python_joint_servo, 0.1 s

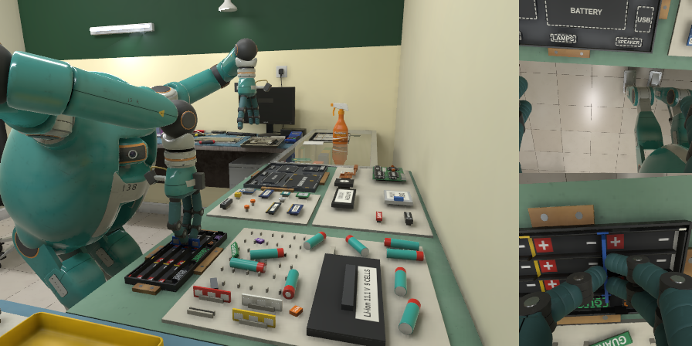R joints 119 87 -95 127 96 -73 -26, 420 -248 33, -1 1 -100, 0 100 1, 0, tips 0 -8 145, 12 7 146, -12 7 146. L joints 105 104 -49 126 -62 102 -35, 367 313 203, 0 0 -100, 0 -100 0, 126, tips 0 75 145, 12 -74 147, -12 -74 147. Torso joints 373. Base. Camera 767 -859 327, -29 93 -24, 96 29 -2
right.servo_j([2.074, 1.513, -1.660, 2.209, 1.682, -1.274, -0.461])
right.gripper.move(0.000)
right.move_thumb(0.000, -0.008, 0.145)
right.move_index(0.012, 0.007, 0.146)
right.move_middle(-0.012, 0.007, 0.146)
left.servo_j([1.839, 1.806, -0.856, 2.205, -1.084, 1.777, -0.618])
left.gripper.move(0.126)
left.move_thumb(0.000, 0.075, 0.145)
left.move_index(0.012, -0.074, 0.147)
left.move_middle(-0.012, -0.074, 0.147)
torso.move(0.373)
base.move(0.000, 0.000, 0.000)

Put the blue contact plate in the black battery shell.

right.servo_j([2.070, 1.508, -1.662, 2.208, 1.673, -1.275, -0.455])
right.gripper.move(0.001)
right.move_thumb(0.000, 0.004, 0.139)
right.move_index(0.012, -0.001, 0.142)
right.move_middle(-0.012, -0.003, 0.142)
